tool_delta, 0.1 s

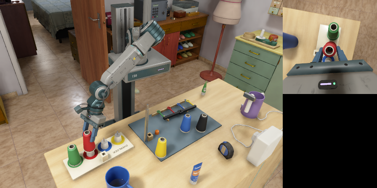R -216 707 658, -24 92 -31, -78 0 62, 44. Base. Camera 839, 2 58 82, 100 -3 0

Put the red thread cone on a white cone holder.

R494501512501499500491 B500500500
